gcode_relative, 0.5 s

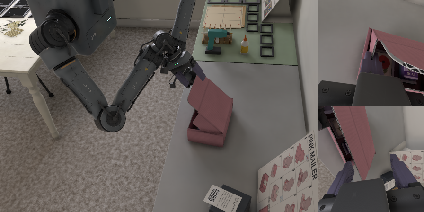R 461 5 278, 56 2 -83, 83 -2 56, 76. L 477 135 126, 81 4 -59, 8 -99 6, 2. Base. Camera 779 -989 1131, -32 65 -68, 93 35 -10

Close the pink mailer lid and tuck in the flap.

T1 G91 G1 X15.1 Y3.9 Z-22.9 A-1.1 B0.0 C0.8 S75.8
T2 G91 G1 X0.0 Y0.0 Z0.0 A0.0 B0.0 C0.0 S0.2
